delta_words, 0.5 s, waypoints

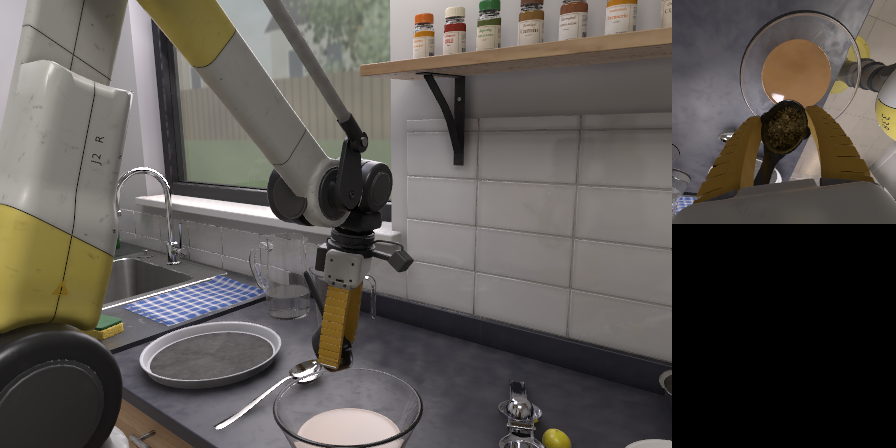R -7 340 735, -15 99 5, -28 0 -96, 65. Camera 496, -1 19 98, 100 3 0

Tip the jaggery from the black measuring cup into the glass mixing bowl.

R right 9 up 6 tipaway 7 cw 9 tipleft 19 close 9
